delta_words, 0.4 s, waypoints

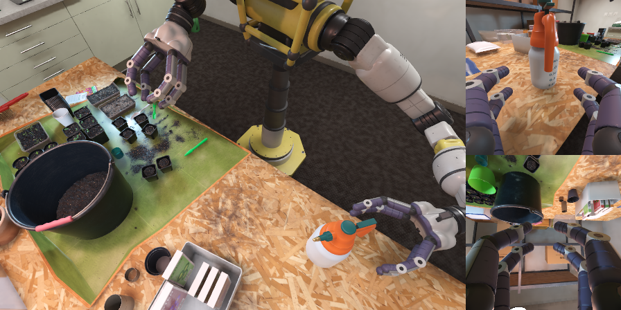R -299 495 592, -43 54 -72, 86 0 -51, 51, tips 29 -38 235, 29 38 235, -29 38 234, -29 -38 235. L 413 794 212, -97 20 -14, -15 0 99, 165, tips 30 95 235, 29 -95 235, -29 -95 235, -29 95 235. Camera 896, -4 82 57, 100 5 0

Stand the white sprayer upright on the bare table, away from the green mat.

R right 0 tipaway 0t500499500i500501501m500500500r500500500 L right 16 up 7 away 2 tipaway 0 open 1t500500500i500500500m500499500r500500500
